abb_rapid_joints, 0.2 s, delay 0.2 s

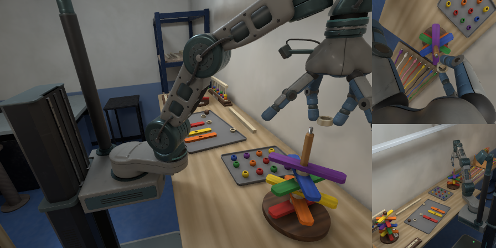R joints 27 9 24 47 -1 109 -28, 530 -312 311, 0 0 -100, 99 -13 0, 139, tips 0 -126 136, 32 0 163, 0 32 163, -126 0 136. Torso joints 589. Base. Camera 177 -643 498, 14 90 -42, 98 -19 -8
MoveAbsJ [27.4,8.8,23.9,47.4,-0.7,108.6,-28.2], vmax, fine, tool0;
g_MoveTo 139.2;
Set_thumb [0.0,-126.4,135.6];
Set_index [32.4,0.0,163.1];
Set_middle [0.0,31.8,163.1];
Set_ring [-126.0,0.0,135.7];
Set_torso [589.4];
Set_base [0.0,0.0,0.0];

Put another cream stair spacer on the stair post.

MoveAbsJ [26.2,11.8,14.5,64.8,-1.3,100.6,-29.4], vmax, fine, tool0;
g_MoveTo 136.4;
Set_thumb [0.0,-125.7,135.1];
Set_index [29.6,0.0,162.3];
Set_middle [0.0,29.1,162.2];
Set_ring [-125.9,0.0,135.8];
